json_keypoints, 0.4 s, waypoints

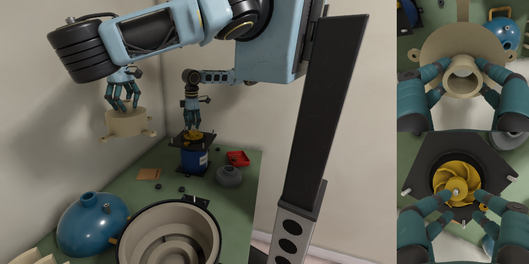R 406 -48 243, 0 0 -100, -83 56 0, 30, tips 19 -23 130, 19 23 130, -19 22 130, -19 -23 130. L 466 244 397, 0 0 -100, -17 99 0, 30, tips 18 23 130, 19 -23 130, -19 -24 130, -19 24 130. Base. Camera -152 631 594, 56 -73 -40, -80 -61 -1
{"right": {"points": [405.6, -48.7, 363.0, 426.6, -62.2, 243.1, 385.7, -34.3, 243.0], "thumb": [18.7, -23.0, 130.0], "index": [18.6, 22.8, 129.9], "middle": [-18.6, 22.1, 129.9], "ring": [-18.6, -22.5, 130.2]}, "left": {"points": [465.8, 244.3, 516.5, 461.3, 269.0, 396.6, 469.7, 219.8, 396.5], "thumb": [18.0, 23.0, 129.9], "index": [18.6, -23.2, 130.3], "middle": [-18.6, -24.4, 130.1], "ring": [-18.6, 23.9, 130.0]}, "base": [0.0, 0.0, 0.000]}

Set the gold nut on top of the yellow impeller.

{"right": {"points": [385.3, 18.9, 365.5, 413.1, 23.3, 245.6, 358.2, 14.6, 245.5], "thumb": [18.7, -25.9, 131.2], "index": [18.6, 25.7, 130.8], "middle": [-18.6, 26.1, 131.5], "ring": [-18.6, -25.8, 131.0]}, "left": {"points": [465.3, 244.9, 517.6, 462.9, 262.2, 397.6, 468.4, 228.1, 397.6], "thumb": [17.2, -1.9, 119.0], "index": [24.6, 14.9, 109.8], "middle": [-13.6, 15.6, 108.1], "ring": [-13.6, -16.1, 107.0]}, "base": [-0.1, 0.3, 0.000]}
